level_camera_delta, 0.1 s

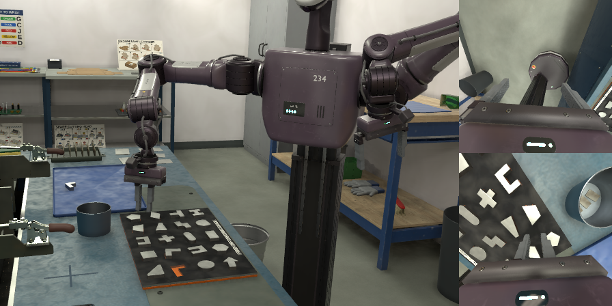R -223 556 1445, -2 100 -8, -97 0 23, 22. L 401 340 1297, 17 96 20, -92 23 -32, 110. Base. Camera 621, 1 26 97, 100 -4 0

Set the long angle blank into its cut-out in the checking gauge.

R470500547497510500503 L500500500500500500500 B500500500
